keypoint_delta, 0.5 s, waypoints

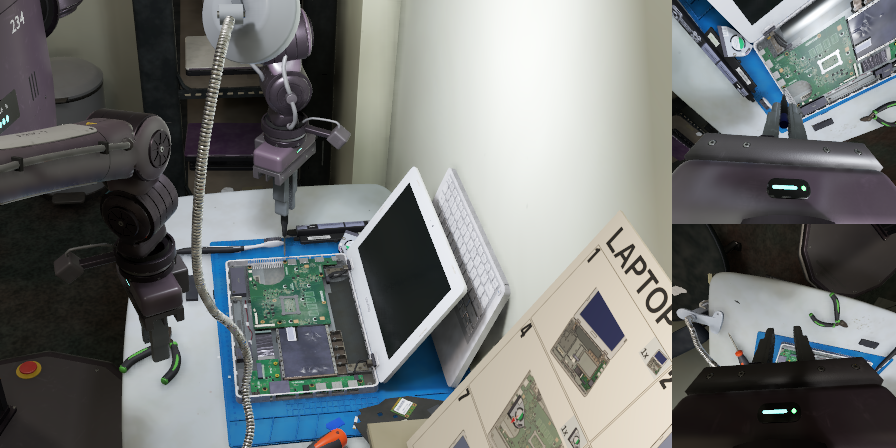R -195 767 789, 0 100 0, -47 0 88, 26. L -50 787 1125, 0 100 0, -46 0 -89, 11. Base. Camera 916, 2 59 81, 100 -4 0

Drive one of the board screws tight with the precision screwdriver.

R500500500500500500500500500 L501513499505499510495499491 B500500500
